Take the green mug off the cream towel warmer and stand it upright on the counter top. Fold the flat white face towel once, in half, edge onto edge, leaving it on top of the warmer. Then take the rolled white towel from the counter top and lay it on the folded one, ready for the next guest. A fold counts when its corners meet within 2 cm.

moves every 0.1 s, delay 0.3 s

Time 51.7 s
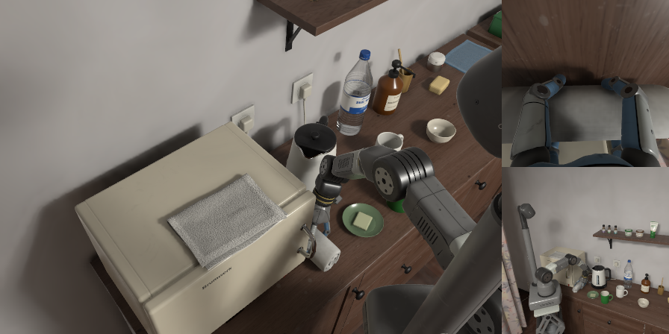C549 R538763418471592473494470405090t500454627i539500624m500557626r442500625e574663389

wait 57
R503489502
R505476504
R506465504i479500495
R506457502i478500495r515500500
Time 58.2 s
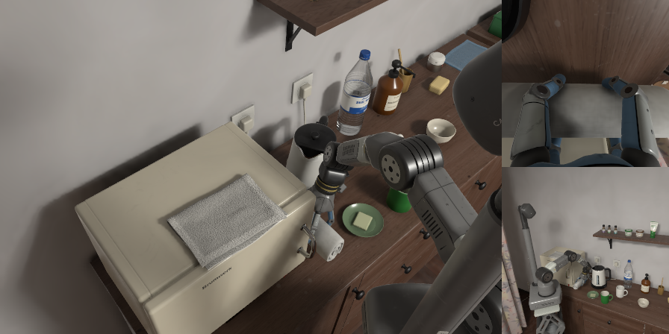C549 R540750420471592474493471405087t500453627i540500625m500554627r449500627e576652387

R501443498500501500500m501480500
R501443498500502500500m501480500
R501443499m501480500
R502444499500501501500m501480500r514499500
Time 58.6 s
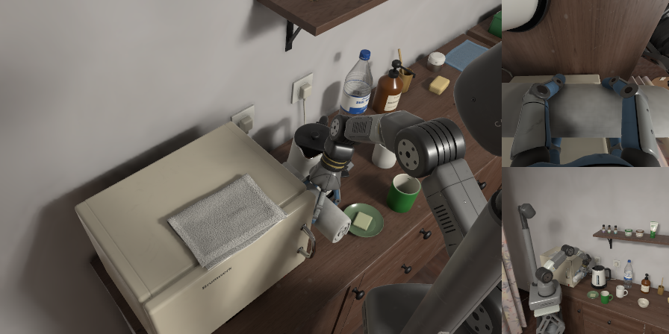C549 R541724420471592475491471405087t500453627i540500625m500554627r449500627e580634380

R502444499500501501500i478499495m501480500r514499500
R501443498499501500500i478499495m502480500r514499500
R501444498499502500500i478499495m502480500r514499500
R501444498500502500500i478499495m502480500r514499500
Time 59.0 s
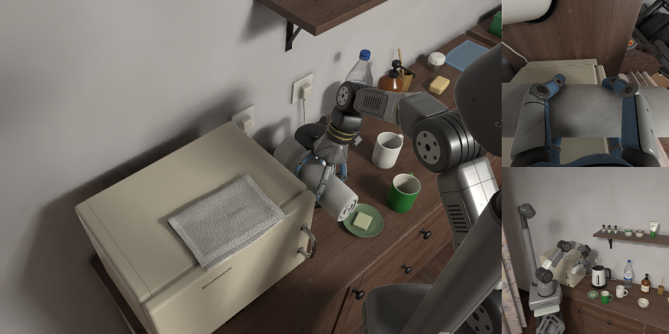C549 R541703420470592475489471405087t500453627i540500625m500554627r449500627e582626375

R498446495500505500500i478499495m502480500r514499500
R493450491500509500500i478499495m502480500r514499500
R486466486500513501500i478499495m502480500r514499500
R481484482500517501500i478499495m502480500r514499500
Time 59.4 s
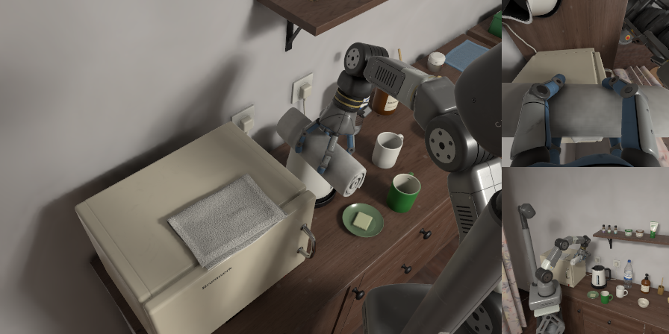C549 R541676419470592476486471405087t500453627i540500625m500554627r449500627e584619369

R480494480500519500500i478499495m503480500r514499500
R480496480500519500500i478499495m503480500r514499500
R480497481500518501500i478499495m503480500r514498500
R480497481500519501500i478499495m503480500r514498500
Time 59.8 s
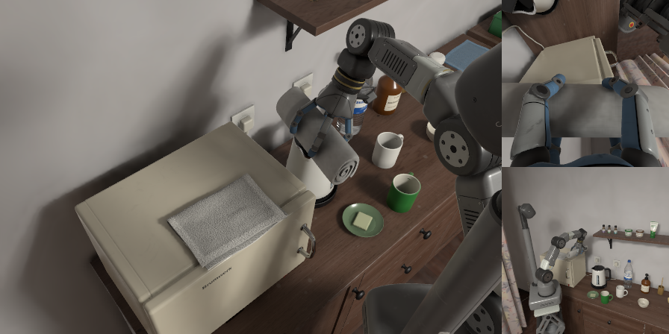C549 R535665415465592482469470410087t500453627i540500625m500554627r449500627e584615363

R480497480500519500500i478499495m503480500r514498500
R480497480501519500500t501501500i478498495m503480500r514498500
R479497480501519500500t501501500i478498495m503480500r514498500
R480496480500519500500t501501500i478498495m504480500r514498500
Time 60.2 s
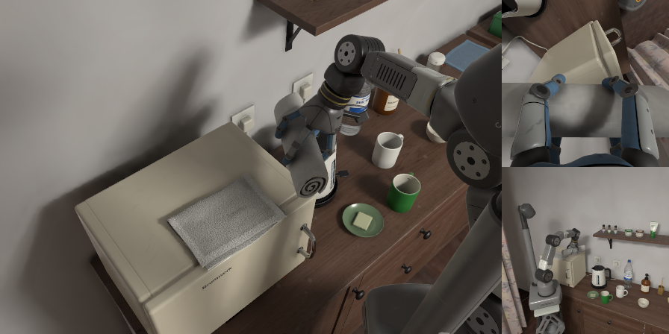C549 R524664406461592494442470424087t500453627i540500625m500554627r449500627e584609352

R480496480500519501500t501501500i478498495m504480500r514498500
R480496480500519501500t501501500i478498495m504480500r514498500
R479497480500519500500t501501500i478498495m504480500r514498500
R479497481500518500500t501501500i478498495m504480500r514498500
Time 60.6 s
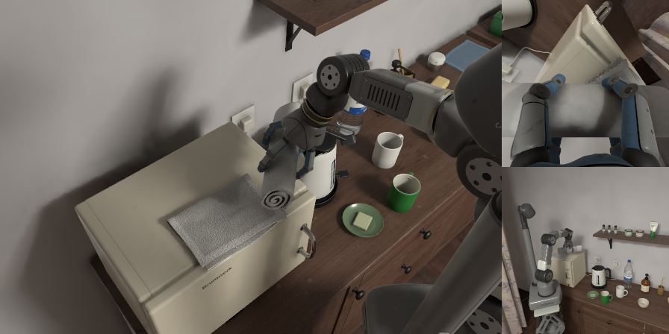C549 R515664398462592505422471444087t500453627i540500625m500554627r449500627e583606344

R479497481500519501500t501501500i478498495m504480500r514498500
R479497480500519501500t501501500i478498495m504480500r514498500
R479498480500519500500t501501500i478498495m504480500r514498500
R480500481499519500500t501501500i478498495m505480500r514497500
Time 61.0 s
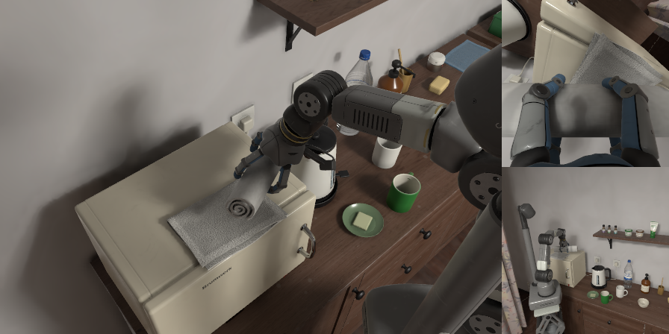C549 R505663390464592516410471468087t500453627i540500625m500554627r449500627e580606341

R479508482499517501500t501501500i478498495m505480500r514497500
R480515483500515501500t501501500i478498495m505480500r514497500
R485516487500512500500t501501500i478498495m505480500r514497500
R491513492500507500500t501501500i478498495m505480500r514497500
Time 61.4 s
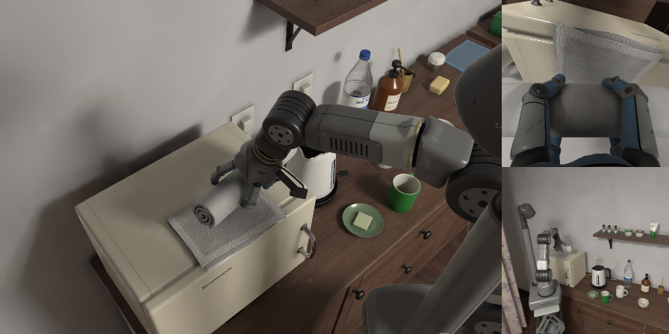C549 R497663383470592524405471491087t500453627i540500625m500554627r449500627e575608339

R497507496500503501500t501501500i478498495m505480500r514497500
Rt501501500i478498495m505480500r514497500
R502498500500500500500t501501500i478497494m505481500r513497500
Rt501501500i478497494m505481500r513497500
